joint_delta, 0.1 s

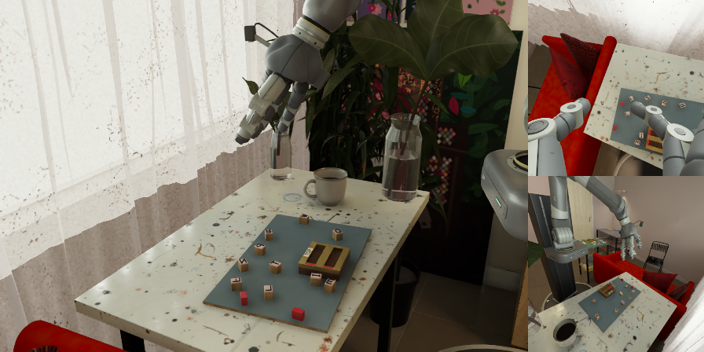R joints 15 2 29 117 -7 32 99, 607 138 360, 52 16 -84, -3 -98 -20, 61, tips 0 -52 176, 30 125 157, 0 33 178, -30 125 157. Torso joints 639. Camera 426 984 615, 18 -91 -37, -98 -18 -2

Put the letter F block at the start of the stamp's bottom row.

R452548484478347531710485t500512500i500500500m500495500r500500500
